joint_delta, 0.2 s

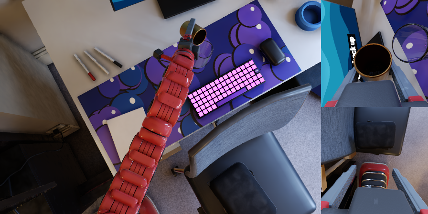R joints 31 37 -34 6 22 -40 46, 592 44 1019, 0 0 -100, 0 -100 0, 80. L joints 36 25 0 6 -9 -13 -65, 757 682 920, 61 58 -54, -22 -53 -82, 58. Torso joints 621. Camera 487 407 1887, 5 10 -99, 87 -49 -1

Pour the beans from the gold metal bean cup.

L541500473496492511370490
